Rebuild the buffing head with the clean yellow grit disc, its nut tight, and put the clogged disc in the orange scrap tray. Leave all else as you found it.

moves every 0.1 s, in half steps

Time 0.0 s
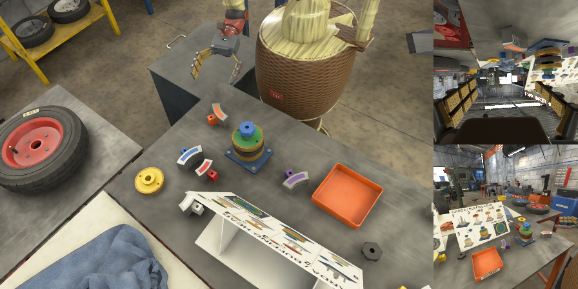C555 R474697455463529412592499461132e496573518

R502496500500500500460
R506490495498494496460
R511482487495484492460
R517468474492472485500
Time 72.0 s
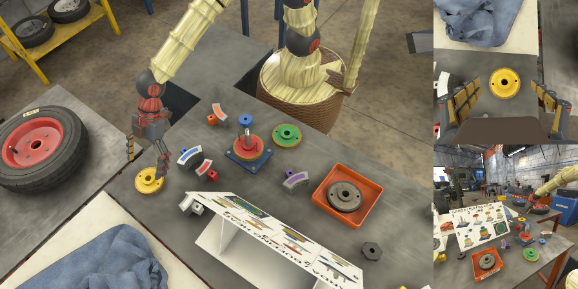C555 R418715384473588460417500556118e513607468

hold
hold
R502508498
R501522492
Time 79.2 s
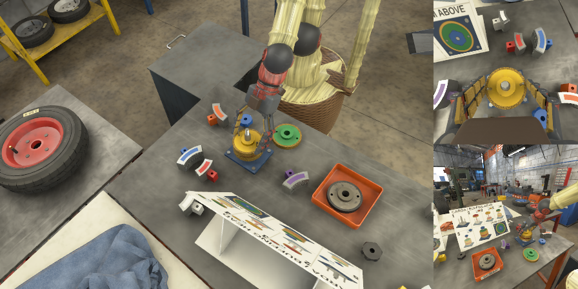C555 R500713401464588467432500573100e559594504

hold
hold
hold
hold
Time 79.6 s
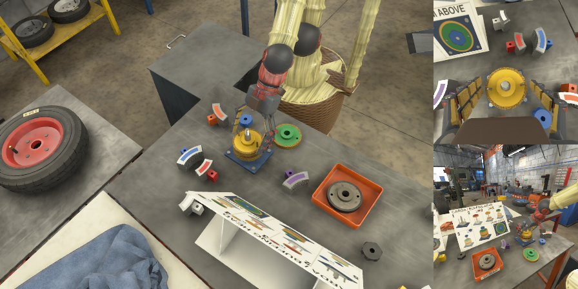C555 R501713401464588467432499573113e559594504

hold
hold
R500484504
R500470504
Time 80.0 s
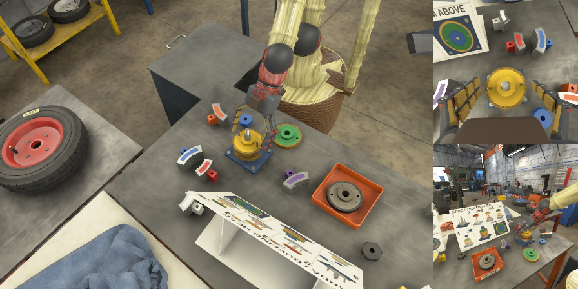C555 R501713401464588467432499573119e560594505

R500444504
R502424504500498498500
R513410511502490498500
R530412521504484498500
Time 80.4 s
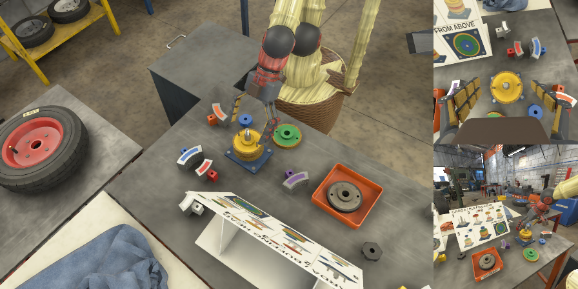C555 R502698402466588466429500571119e563592512

R554436532506478495500
R573464540508474495500
R584488547508474495500
R588500549508476495500
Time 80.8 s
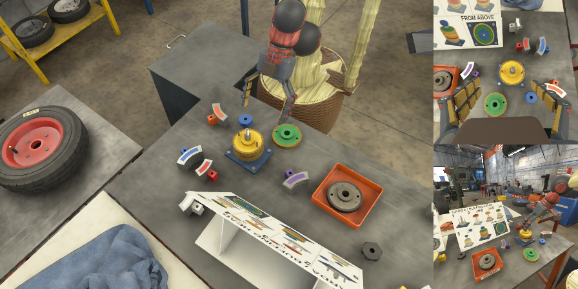C555 R516689410474590465418499557119e568594527

R588520549510474495500
R579538542509472493500
R561564528507472493500
R540582516507474493500
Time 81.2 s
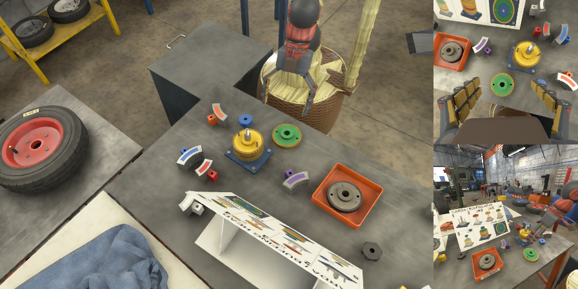C555 R532697418483592466408499540119e567596536

R521584506508480495500
R506572497504486496500
R500550498
R498530500
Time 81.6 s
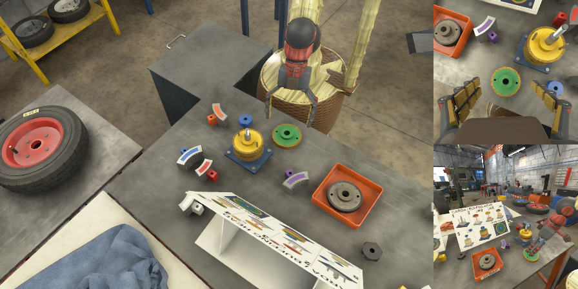C555 R535712418489594467405500530119e565595528

R500514502
R500508502500500500500
hold
hold
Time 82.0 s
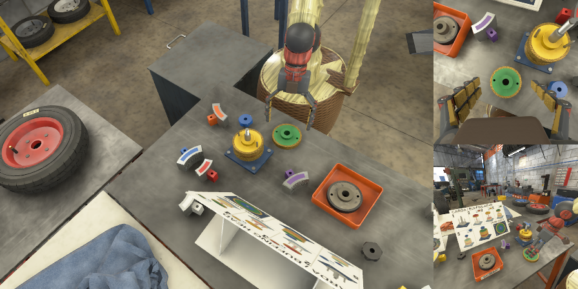C555 R535715417490594467405500530119e565595526

hold
R500510502
R500526500
R497544494
